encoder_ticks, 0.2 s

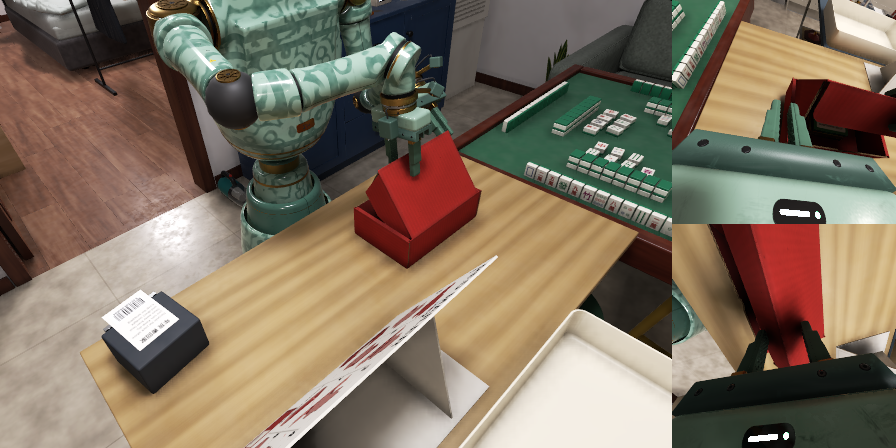R joints 92 18 -84 91 111 -110 19, 521 -40 948, 15 1 -99, 99 -2 15, 46. L joints 13 7 -24 135 20 -101 54, 487 143 935, 82 -6 -56, -4 -100 5, 12. Torso joints 297. Base. Camera 995 -633 1442, -58 49 -65, 68 73 -5
3092,2249,1087,3088,3311,793,2269,46,2196,2130,1773,3586,2275,903,2664,12,297,0,0,2048

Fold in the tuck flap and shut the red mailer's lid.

3069,2276,1061,3194,3185,822,2340,45,2254,2042,1859,3558,2448,716,2648,10,297,0,0,2048
